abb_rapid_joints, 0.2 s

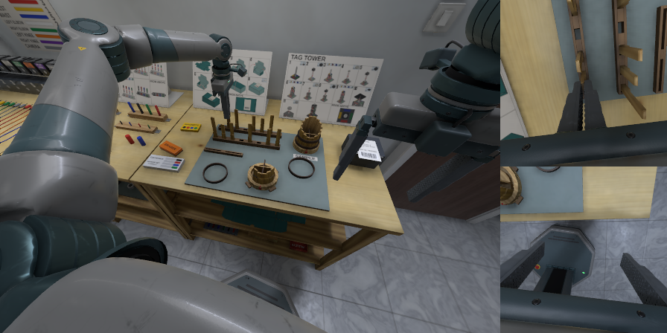R joints 108 35 -75 130 -62 99 -81, 399 -129 245, 0 0 -100, 0 -100 0, 128. L joints 108 42 -118 73 108 -79 -53, 712 380 93, 0 0 -100, -98 -18 0, 4. Torso joints 599. Base. Camera 128 30 521, 60 24 -76, 37 -93 0
T_ROB_R: MoveAbsJ [108.3,35.2,-75.3,130.0,-62.1,98.9,-81.0], vmax, fine, tool0;
T_ROB_R: g_MoveTo 128.0;
T_ROB_L: MoveAbsJ [108.2,41.7,-117.8,73.5,107.7,-79.4,-53.0], vmax, fine, tool0;
T_ROB_L: g_MoveTo 4.5;
Set_torso [599.5];
Set_base [0.0,0.0,0.0];

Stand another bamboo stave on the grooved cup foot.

T_ROB_R: MoveAbsJ [108.3,35.2,-75.3,130.1,-62.1,98.9,-81.0], vmax, fine, tool0;
T_ROB_L: MoveAbsJ [110.1,41.6,-116.9,73.0,108.4,-82.1,-53.3], vmax, fine, tool0;
T_ROB_L: g_MoveTo 0.5;
Set_base [-0.1,0.0,0.0];
